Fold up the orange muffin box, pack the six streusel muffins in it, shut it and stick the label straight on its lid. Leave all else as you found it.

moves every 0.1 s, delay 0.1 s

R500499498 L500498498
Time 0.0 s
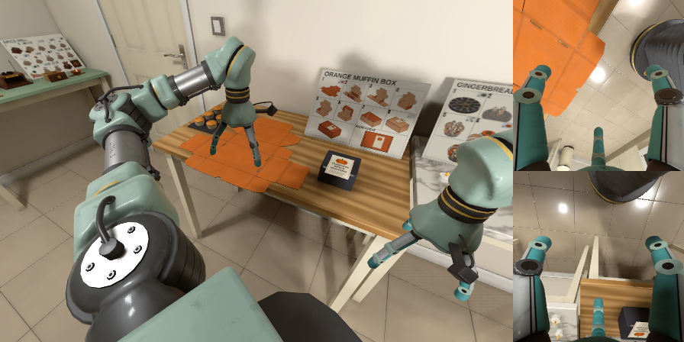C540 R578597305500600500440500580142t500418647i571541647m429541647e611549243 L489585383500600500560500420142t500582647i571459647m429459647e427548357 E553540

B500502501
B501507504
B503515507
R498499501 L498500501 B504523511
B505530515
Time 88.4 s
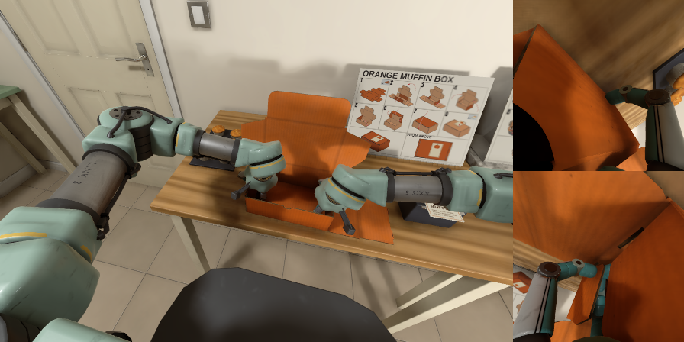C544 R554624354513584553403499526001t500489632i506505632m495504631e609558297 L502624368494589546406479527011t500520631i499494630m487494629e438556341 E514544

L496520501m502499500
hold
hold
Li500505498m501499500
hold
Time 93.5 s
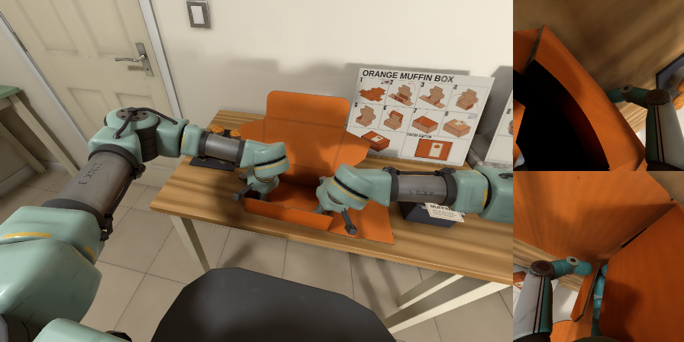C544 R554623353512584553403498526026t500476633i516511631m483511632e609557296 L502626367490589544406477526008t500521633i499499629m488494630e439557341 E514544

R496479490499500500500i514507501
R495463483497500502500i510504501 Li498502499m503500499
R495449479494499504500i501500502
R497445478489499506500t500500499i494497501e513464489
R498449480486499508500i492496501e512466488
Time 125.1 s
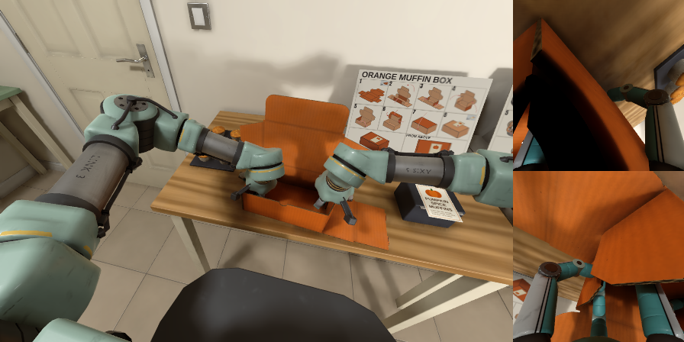C544 R553620353512591540405500530000t500490632i505505631m494505632e607552299 L502627370494586550408476530009t500522635i502500624m490494630e440551343 E514544

L496512502501505495500
L497504501500504495500
L498499501498504492500m500500499
L498495501496504489500
L499494500495504486500
L498494499495505485500
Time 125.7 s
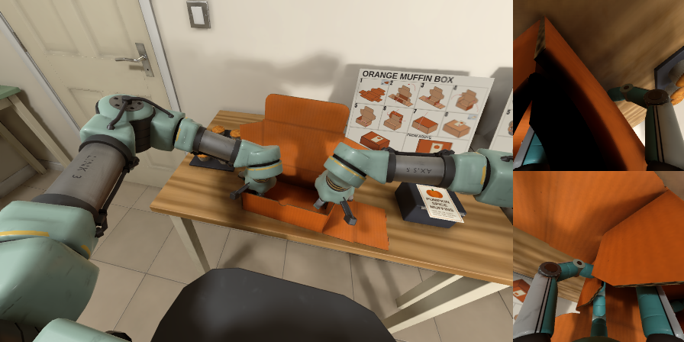C544 R553620352512591539405500530000t500490631i505505631m494505632e607552298 L502626370497587548407480530011t500523636i505498626m490494630e438551341 E514544

L499499498497505487500i504497503
L499505498499505490500
L499509498501505493500
L498513499502505494500
R501506500499500500500 L498513499t500487492
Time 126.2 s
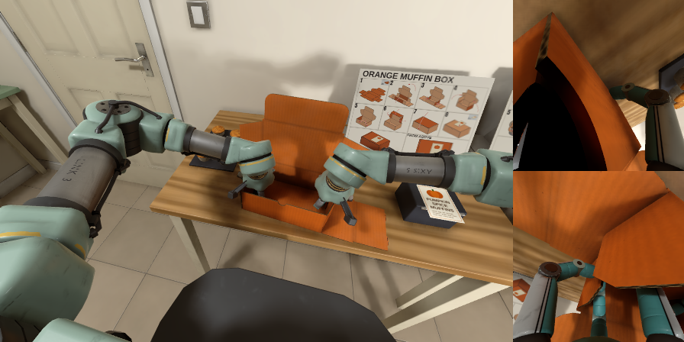C544 R553620352512591540405500530000t500490631i505505631m494505632e607552298 L502625369504589546406488531017t500526638i510495630m490494630e432553340 E514544

R499499500500500500500 L499500500500500500500
hold
hold
R500500500
hold
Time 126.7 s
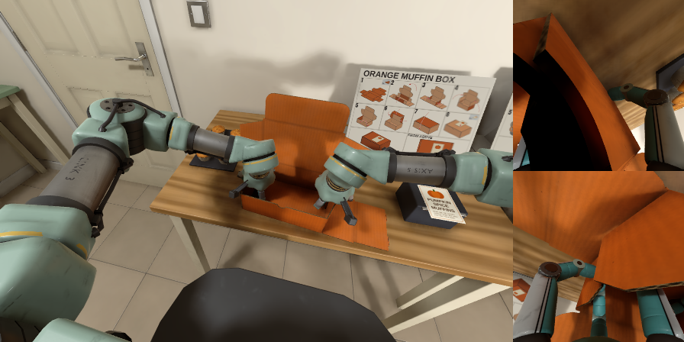C544 R553620351512591540405500530000t500490631i505505632m494505632e607552297 L502625369501589545405486529015t500523637i509494630m490494630e434552340 E514544

hold
R501503500 L500506498502505493500
R501508500499500500500 L500514497505509489500
R502509501 L499517497505510488500
R499499500500500500500 L498499500499499502500
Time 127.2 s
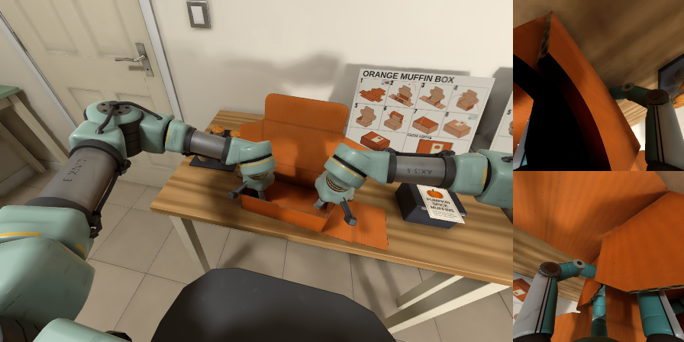C544 R553620352512591540405499530000t500490631i505505631m494505632e607552298 L503625370506588547406489531017t500527638i510494630m490494630e431554340 E514544

hold
hold
R500499499 L500498499
hold
hold
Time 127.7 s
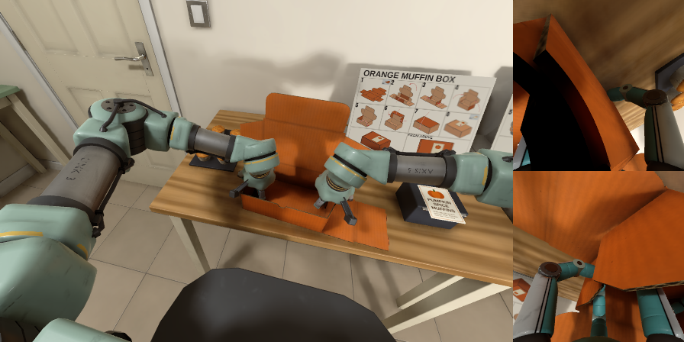C544 R553620351512591540405499530000t500490632i505505632m494505632e607552297 L502625369499589545405485528014t500522636i509494630m490494630e435552339 E514544

R500504498499500500500 L500507496504506492500
R501508499 L499515495506510487500
R501508499499500499500 L499516494506510487500
R499499500500500500500 L498499500499499502500
hold
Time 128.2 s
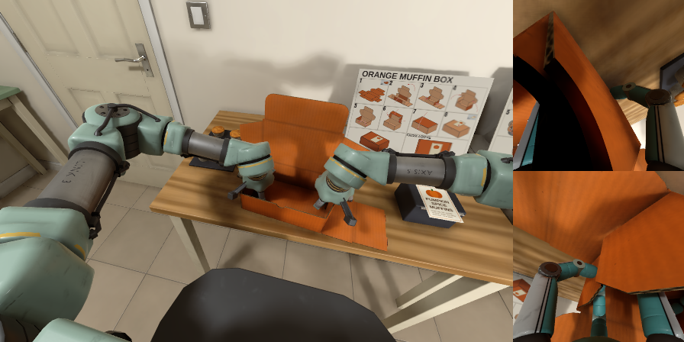C544 R553620352512591540405499530000t500490631i505505631m494505632e607552298 L502625370504588546406488531017t500526638i510494630m490494630e432554340 E514544

hold
L500498500
hold
R500500499 L500501498502503495500
R500505499499500499500 L500509497504507491500
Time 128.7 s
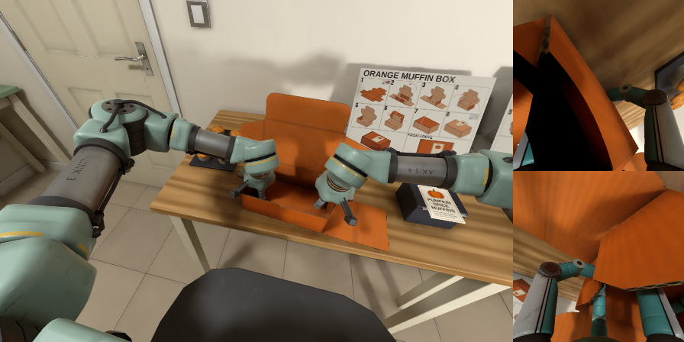C544 R553620351512591540405499530000t500490632i505505632m494505632e607552297 L502625369500589546405485528014t500522636i510494630m490494630e434553340 E514544

R501508500 L499516495506510487500
L498517495
R501508501 L496518496504507490500
hold
hold
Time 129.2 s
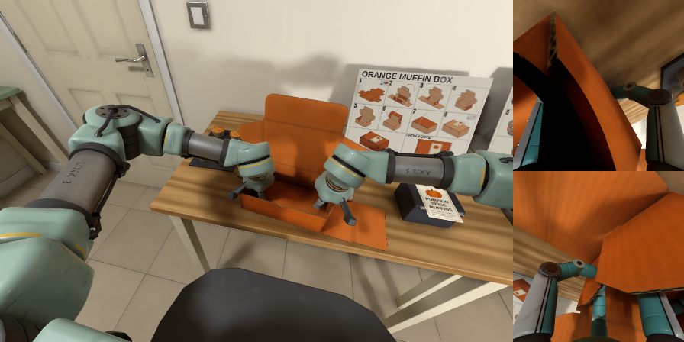C544 R553620352512591540405499530000t500490631i505505631m494505632e607553298 L503625370506588547406490532018t500527638i510494630m490494630e431555340 E514544

hold
R499500501500500500500 L499500501500500500500
hold
hold
hold
hold
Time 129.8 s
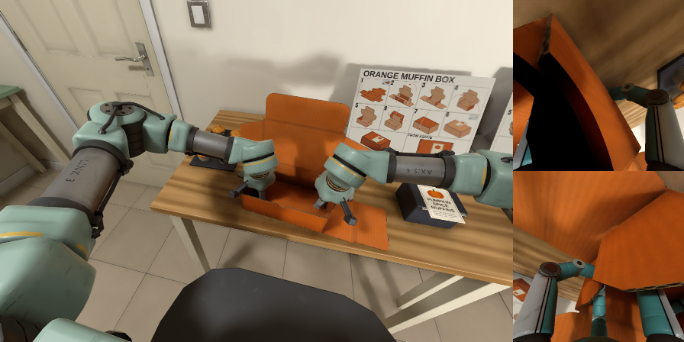C544 R553620352512591540405499530000t500490631i505505632m494505632e607552297 L502625369502589546405487530015t500524637i510494630m490494630e434554340 E514544

hold
R501505500499500500500 L500509498503506492500
R502509501 L499517498504509488500
L498519497504509488500
R502509501498500499500
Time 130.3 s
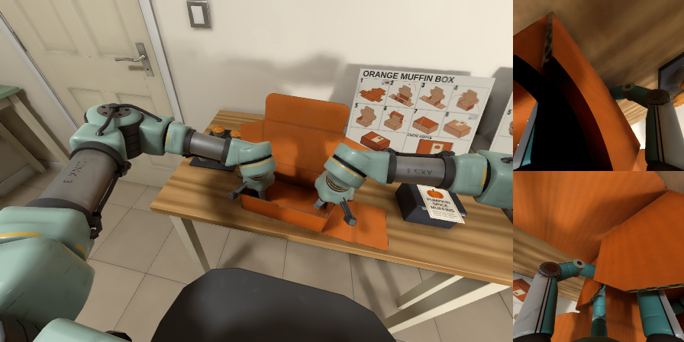C544 R553620352512591540405499530000t500490631i505505631m494505632e607553298 L503625370507587548406490532018t500527638i510494630m490494630e431556340 E514544

hold
R502509502
hold
hold
hold
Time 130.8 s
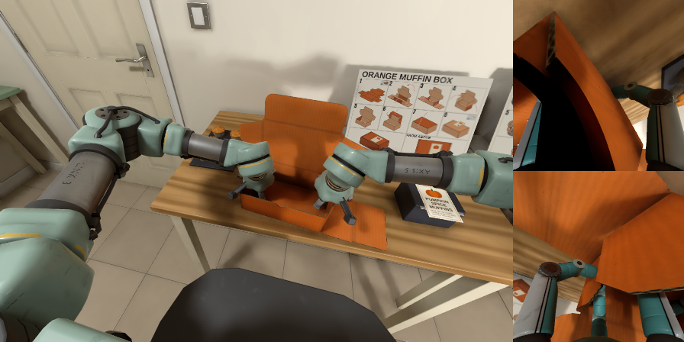C544 R553620353512591539405500530001t500490631i505505631m494505631e607553299 L503625370507588547406490533018t500528638i510494630m490494630e431556341 E514544

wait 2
L496514502503507491500t500485493m499500501
L496509504t500487494i503498501m497499502
L495504505502507491500t500490495i507496502m494497503
L494500505501506491500t500492495i507496502m494496502
L493496505500506491500t500490494i506497502
L493494504499506492500t500488493
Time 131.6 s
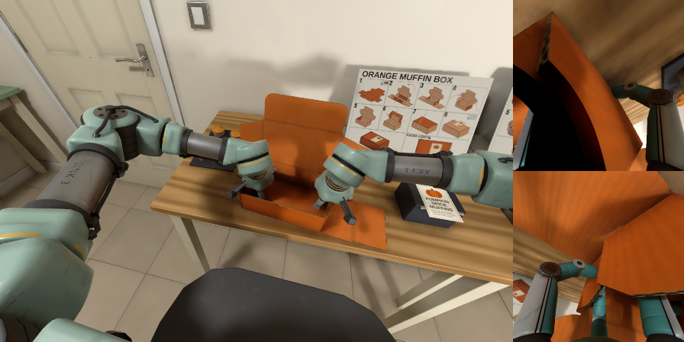C544 R553621352512591539404500530001t500491631i505506631m494506632e606553298 L502625370508588546406491534027t500529638i515491632m484491632e429555340 E514544

L495494502t500487492i503498501
Lt500487491i501499500
L500497499501503495500t500491493
Lt500493495i499500500
L503497499
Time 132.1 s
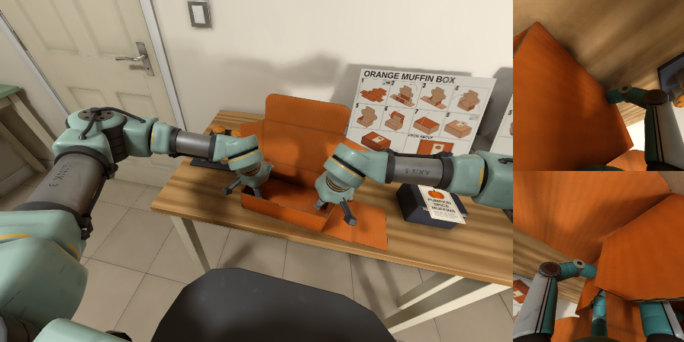C544 R554621352513591539405500530001t500490631i505505631m494505632e607553297 L501623370515588544408497538023t500518630i518489633m483490632e424556337 E514544

hold
Lt500499500i497502500m503502500
Lt500502502i496503500m504503500
Lt500502502i496503500
Li495503500m504503500
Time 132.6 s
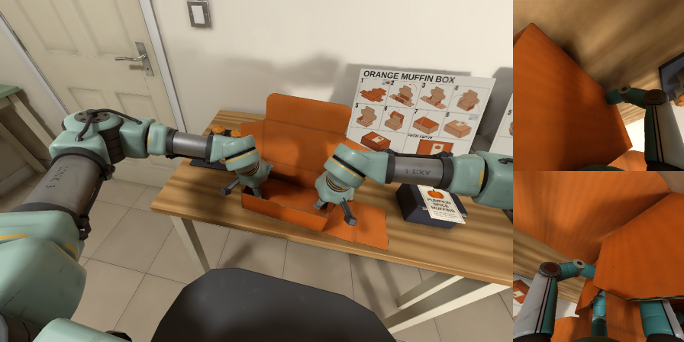C544 R553621352513591539405500530001t500490631i505505631m494505632e607553297 L501623370517588545408498539020t500520632i515491633m486492632e423557337 E514544

Li495503500m504502500
Li495503500m504502500
Li495503500m504502500
Li495503499m504502500
Li495503499m504502500
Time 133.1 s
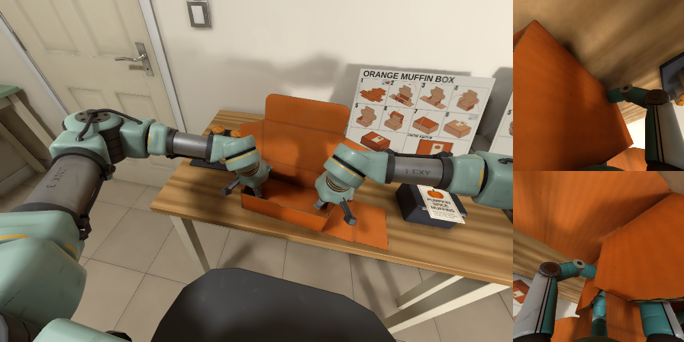C544 R553621352512591539405500530001t500490631i505505631m494505632e607553297 L502623370517588545408498539011t500521633i508495633m491495633e423557337 E514544

Li496502500m504503500
Lt500497499i499500499m501501499
Lt500495498i497502497m503502497
Lt500493496i494503494m506503494
Lt500493496i493504494m507503494
hold
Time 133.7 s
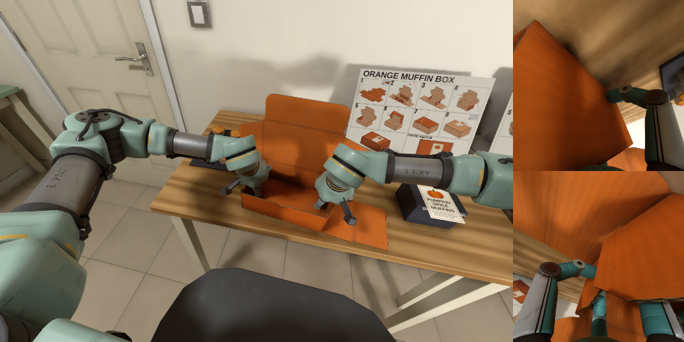C544 R553621352513591539405500530001t500490631i505505631m494505632e607553297 L502623370517588545408498539007t500520633i506498632m493497632e423556337 E514544

L501499500t500493497i492504495m507503495
L502500501
hold
hold
hold
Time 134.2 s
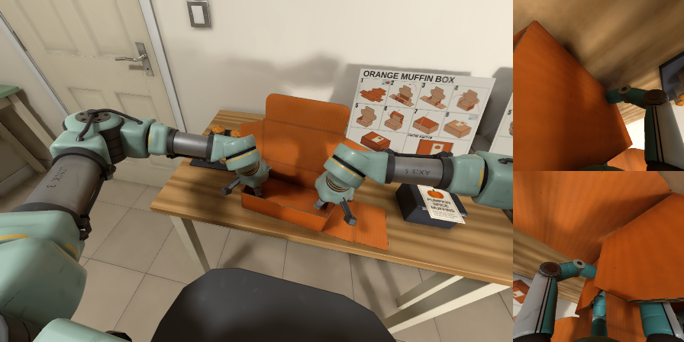C544 R553621352513591539405500530001t500490631i505505631m494505632e607553297 L502623371517588545408498539005t500519633i505497632m493497632e424557337 E514544

hold
R501502499500500500500t500506497i493494494m508495494 L501499500
R501500499t500501500i499500500m501500500 L500499500
R501499499t500498500i501501500m499501500
R501497499t500497500i503501500m498501500
R500496499t500495500i503502499m497501499
R500494498499500500500t500491502i509504500m492504500
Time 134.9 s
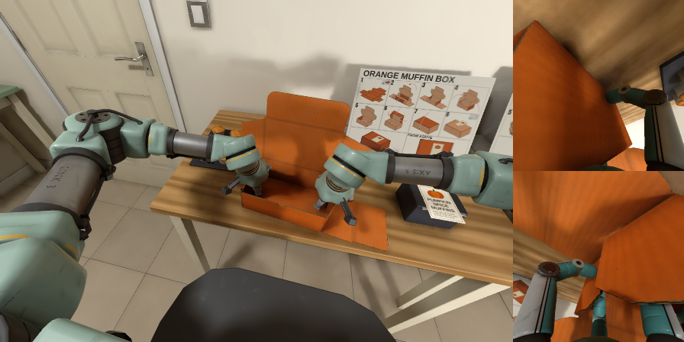C544 R553621352513591539405500530005t500488631i507507632m492507632e607553297 L501623371517588545408498539005t500519633i505497632m493497632e423557337 E514544

R498492494494501502500t500484503i516508501m485508501
R497491491487502504500t500487502m486507501
R496490487481502507500i510504501
R495490484478503508500m496501500
R495491481476503509500t500500499
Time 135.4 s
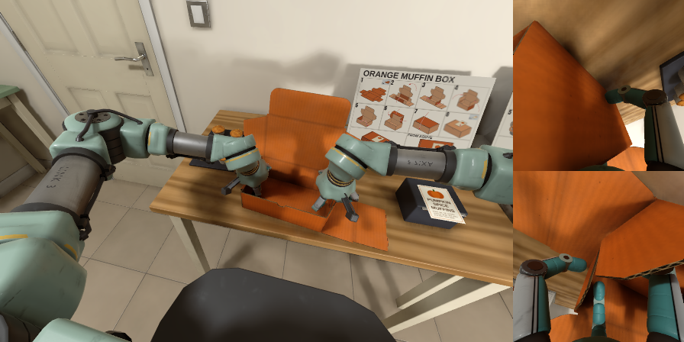C544 R553619350510595529405500532037t500472633i522514633m478514633e607551297 L501623371517588545408498539005t500519633i505497632m493497632e423557337 E514544

R494492480476503509500m499500500
R494495480476503509500
R494497480476503509500
R495500482479502508500
R496501484483502507500
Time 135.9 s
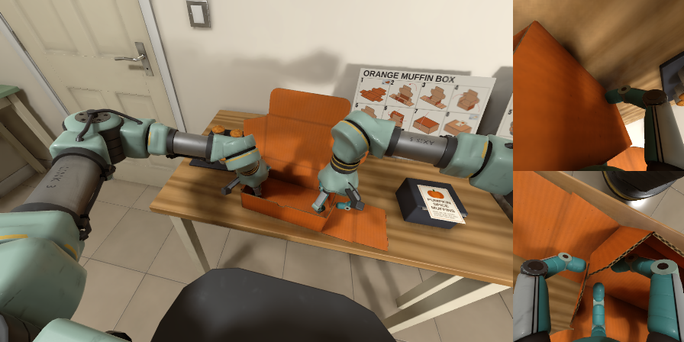C544 R550617341498600494407500536039t500472632i524514633m476514633e604551299 L501623371517588545408498539005t500519633i505497632m493497632e423557337 E514544

R497501489489501504500
hold
hold
hold
hold
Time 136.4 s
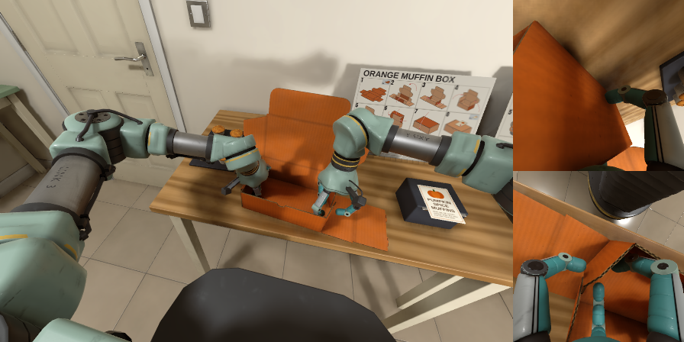C544 R549618337493598482407500537039t500472632i524514633m476514633e604552299 L501623371517588545408498539005t500519633i505497632m493497632e423557337 E514544

hold
hold
R501498499
R502498498 L500498498
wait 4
R502491500t500494503i507504505m493504505
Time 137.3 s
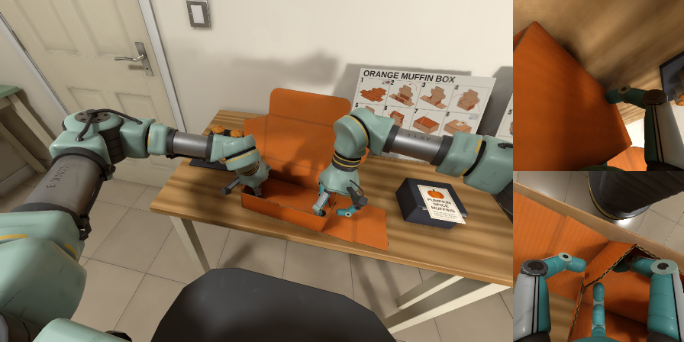C544 R549617337493598482407500537039t500472632i524514633m476514633e604552299 L501623370517588545408498539005t500519633i505497632m493497632e423557337 E514544

R503481502t500490509i511506512m489506512
R505468503503500499500t500484514i511506511
R506460504506499498500t500488510i510505508m491505508
R508461505509498497500
R511467505510498496500t500497502i503502502
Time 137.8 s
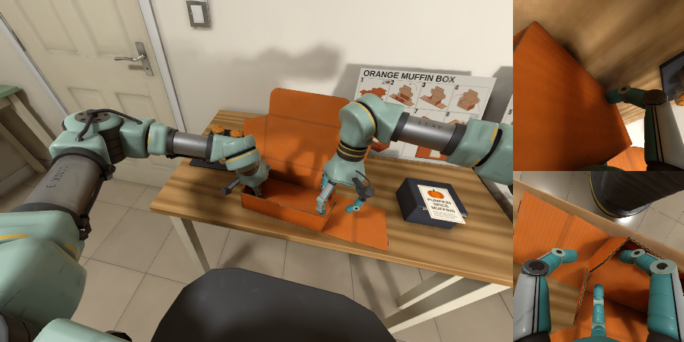C544 R551607339495599487407500536072t500456647i538522646m462522646e605545298 L501623370517588545408498539005t500519633i505497632m493497632e423557337 E514544

R513474505510498496500t500500499
R515478504510498496500t500499499
R515487504508498497500
R514496502506498498500t500499500
R511503501
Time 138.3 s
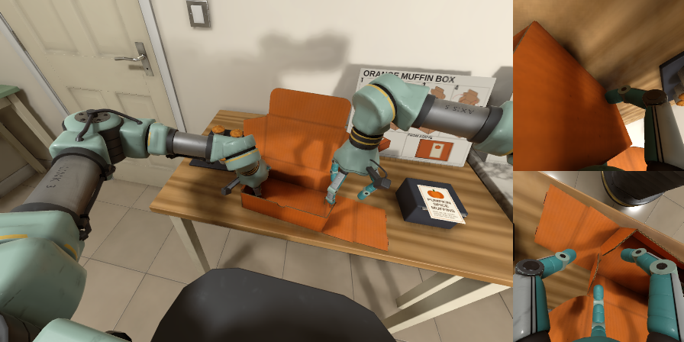C544 R557600341500600498406500534074t500454646i539523647m461522646e609539294 L501623370517588545408498539005t500519633i505497632m493497632e423557337 E514544

R508505500
R505504499
R502502499
hold
hold
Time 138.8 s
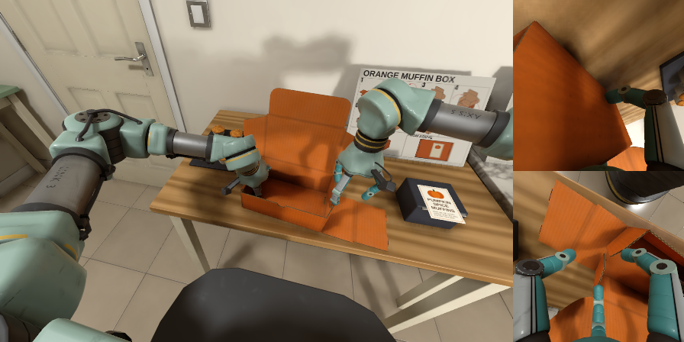C544 R559602341500600500406500533075t500454646i539523647m461522646e610540293 L501623370517588545408498539005t500519633i505497632m493497632e423557337 E514544

hold
R499502499
R498506499
R498508499
R498509499
R499508499
R500506499
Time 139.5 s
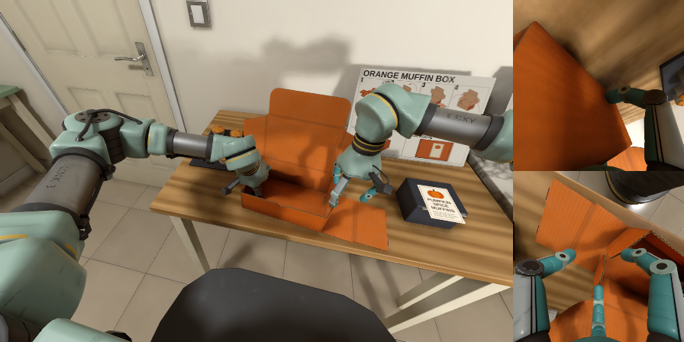C544 R558604342500600500406500533074t500454646i539523647m461522646e610542294 L501623370517588545408498539005t500519633i505497632m493497632e423557337 E514544

R500506499
Rm499501501
hold
Ri501501501
hold
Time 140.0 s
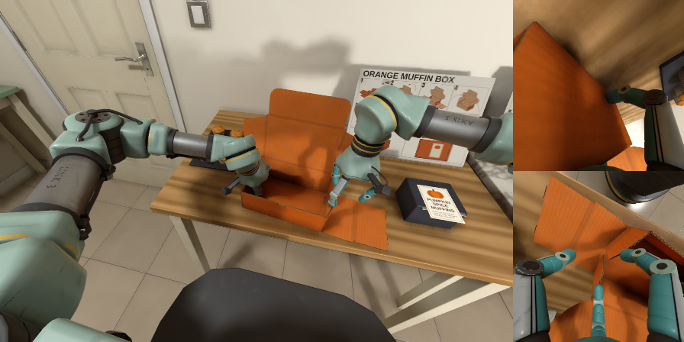C544 R558605342499600500406499533073t500454646i538522646m462522646e611542294 L501623371517588545408498539005t500519633i505497632m493497632e423557337 E514544

Ri502501501m497502501
Rt500506496i496498496m503498496
R500506499t500507494i495497494m504498494
R499506499t500506494i495497494m505497494
R498505499t500504499i495497499m506497499
R497503499t500510498i488493497m512493497
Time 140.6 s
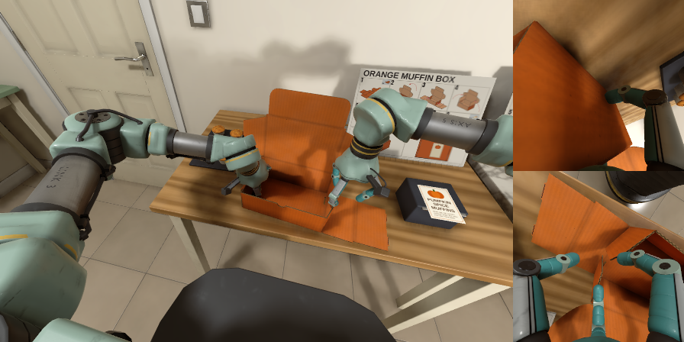C544 R558606342500600500406500533059t500462640i533519640m468519640e610543294 L501623370517588545408498539005t500519633i505497632m493497632e423557337 E514544

R497503499t500515495i481489493m518490493
R497504500t500513494i483491492m516491492
Rt500506496i492495495m508495495
Rt500490501i514508502m487508503
Rt500486504i518510505m483510506
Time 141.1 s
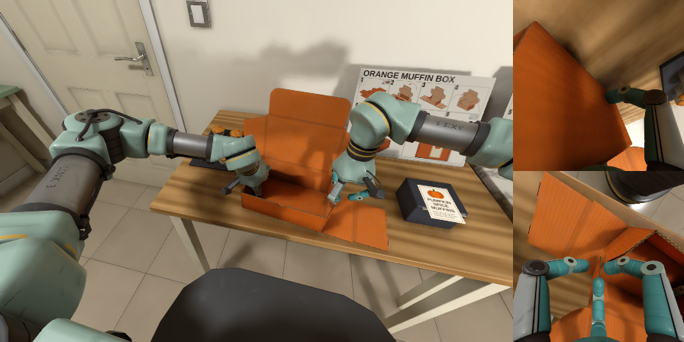C544 R557608342500600500406500533023t500476635i515509634m484509633e609544295 L501623370517588545408498539005t500519633i505497632m493497632e423557337 E514544

Ri515509505
hold
Ri505503502m493504502
Rt500499500i506503502m493503502
Ri506503502m492503502
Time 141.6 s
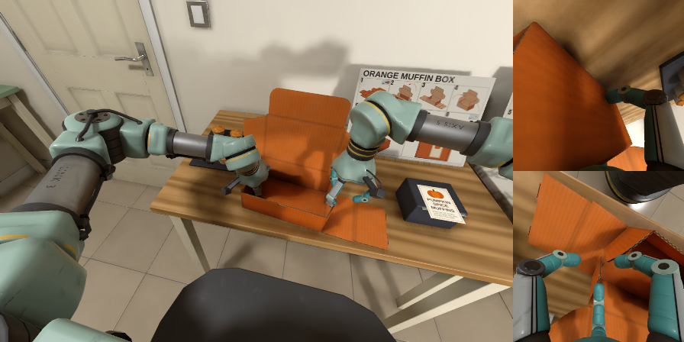C544 R557608342500600500406500533053t500463639i529517638m471517638e609544295 L501623370517588545408498539005t500519633i505497632m493497632e423557337 E514544

Ri507503502m492503503
Ri507504502m492504503
Rm492504503
Ri507504502m492504503
R500504499m491504503
R500507498
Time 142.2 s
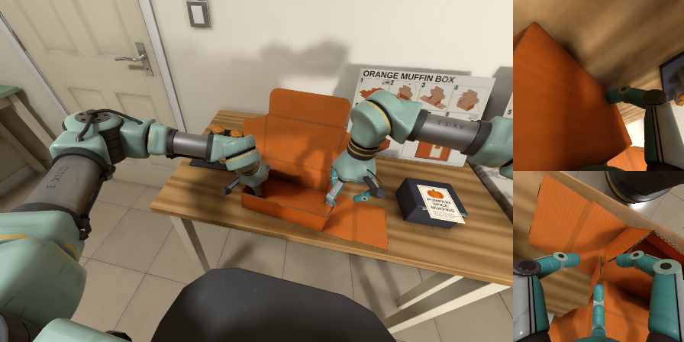C544 R557607343500600500406500533057t500462639i532519638m469518638e609544295 L501623371517588545408498539005t500519633i505497632m493497632e423557337 E514544

R501510498i507503503
R501512498m490504503
hold
Ri507504503m490505503
hold
Ri508505504m489506504
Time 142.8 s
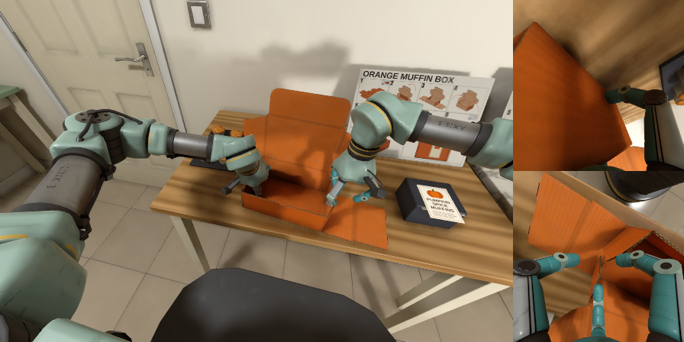C544 R557607343499600501406499533057t500462639i531518638m469518638e610545295 L501623371517588545408498539005t500519633i505497632m493497632e423557337 E514544

hold
Ri508506504m488506504
Rt500502499i501501499m496502499
R500513499t500506494i497499495m502499495
R499515499t500506494i497498496m504498496
R499514499i496498497m505498498
R498512499i498499500
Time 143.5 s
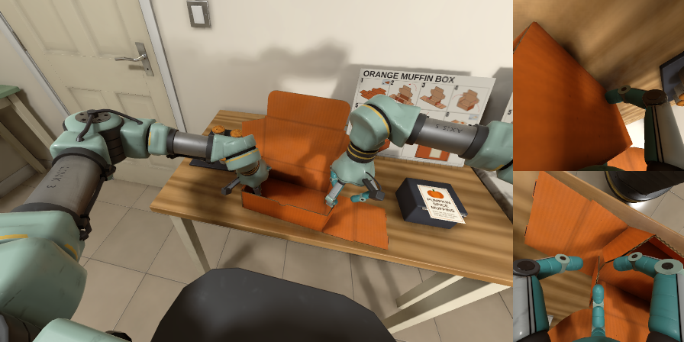C544 R557610343499600501406499533044t500468633i526515631m475514631e610546295 L501623371517588545408498539005t500519633i505497632m493497632e423557337 E514544

R498511499
R498511499t500502499
Rt500499501i501501502m498501502
Rt500504499i496498500m502498500
Rt500508497i492496498m507496498
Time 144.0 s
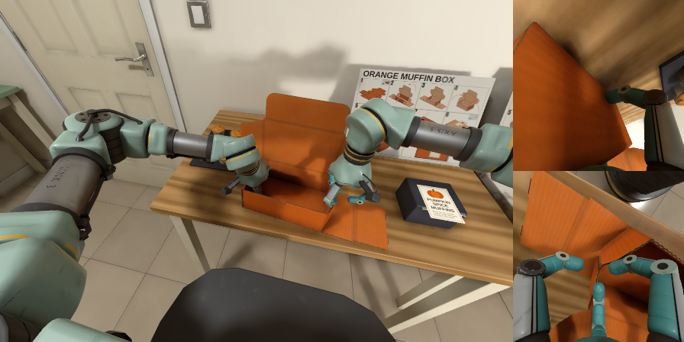C544 R556611343500600500406499533035t500469633i520511628m481511628e609547296 L501623371517588545408498539005t500519633i505497632m493497632e423557337 E514544

Rt500509496i492496498m507496498
Rt500499501i508504505m491505507
Rm489506506
Ri510505504
Rm496502501
